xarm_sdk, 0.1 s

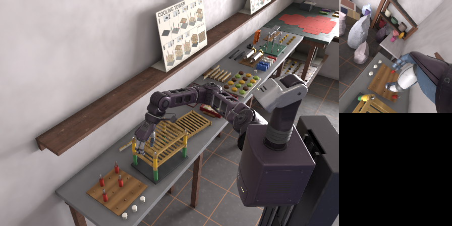R 439 -239 253, 1 1 -100, 66 75 1, 45, tips 12 10 104, 20 67 105, 6 68 105, -8 34 55, -17 33 50. Base. Camera 374 610 1090, -2 -79 -61, -100 2 1
arm.set_servo_cartesian([439.4, -239.1, 252.7, 179.2, 0.1, 138.8])
arm.set_gripper_position(471)
arm.move_thumb(12.4, 10.3, 104.2)
arm.move_index(19.5, 67.3, 105.1)
arm.move_middle(5.5, 67.8, 105.3)
arm.move_ring(-8.1, 34.0, 55.2)
arm.move_little(-17.5, 32.8, 49.6)
base.move(0.0, 0.0, 0.0)

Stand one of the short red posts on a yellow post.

arm.set_servo_cartesian([439.4, -240.9, 253.2, 179.1, 0.0, 137.5])
arm.set_gripper_position(456)
arm.move_thumb(12.3, 12.4, 104.2)
arm.move_index(19.5, 65.7, 105.1)
arm.move_middle(5.5, 65.9, 105.3)
arm.move_little(-18.1, 32.9, 49.0)
base.move(0.0, -0.1, 0.0)
